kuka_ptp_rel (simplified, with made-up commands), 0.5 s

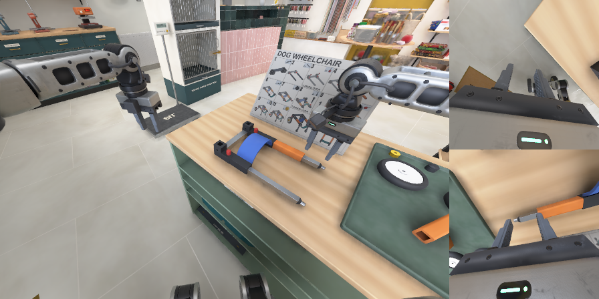R joints 100 68 -99 107 -87 89 -87, 417 -328 89, 0 -2 -100, 81 59 -1, 50. L joints 97 24 -99 55 -81 88 11, 588 190 99, 1 -1 -100, -34 -94 1, 44. Torso joints 278. Base. Head -7 43. Camera 122 -10 406, 72 -9 -69, -12 -99 0

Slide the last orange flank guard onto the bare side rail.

R: PTP_REL {A1 -0.25, A2 0.98, A3 0.42, A4 0.46, A5 0.50, A6 -0.39, A7 -3.92}
L: PTP_REL {A1 -0.54, A2 0.94, A3 -0.27, A4 0.37, A5 -0.21, A6 -0.45, A7 0.20}
L: GRIP(45.0)
